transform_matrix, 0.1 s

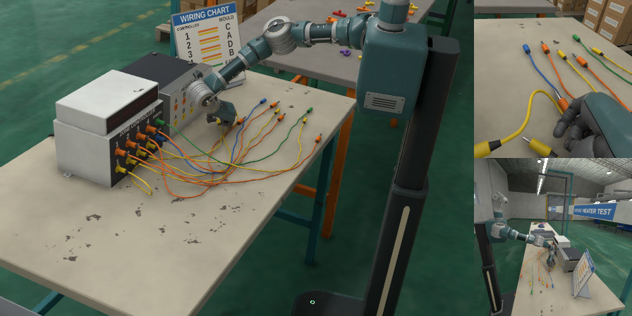R 559 -235 867, 24 -39 -89, -84 -55 1, 12, tips 17 28 106, 17 66 108, 7 43 74, -10 41 66, -22 39 60. Base. Camera 107 1688 1948, 16 -83 -53, -97 -24 7
matrix: 0.488 -0.838 0.244 0.559 -0.742 -0.546 -0.390 -0.235 0.460 0.009 -0.888 0.867; gripper: 0.012; thumb: 0.017 0.028 0.106; index: 0.017 0.066 0.108; middle: 0.007 0.043 0.074; ring: -0.010 0.041 0.066; little: -0.022 0.039 0.060
base: 0.000 0.000 0.000

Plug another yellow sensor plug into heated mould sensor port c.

matrix: 0.489 -0.837 0.245 0.562 -0.741 -0.547 -0.389 -0.246 0.460 0.009 -0.888 0.850; thumb: 0.017 0.028 0.107; index: 0.018 0.066 0.108; middle: 0.007 0.043 0.075; little: -0.021 0.039 0.059
